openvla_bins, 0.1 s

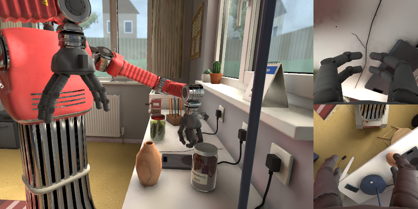R -201 14 456, -2 98 20, 64 -14 75, 126, tips 18 -74 147, 18 74 147, -18 74 147, -18 -74 147. L 144 182 800, -2 98 20, 38 19 -90, 14, tips 18 15 131, 18 -15 131, -18 -15 131, -18 15 131. Camera 363, 2 -98 -20

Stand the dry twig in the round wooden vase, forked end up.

128 128 128 128 128 128 255 128 128 128 128 128 128 128 128 128 128 128 128 128 133 129 128 128 128 29 128 128 128 128 128 128 128 128 128 128 128 128
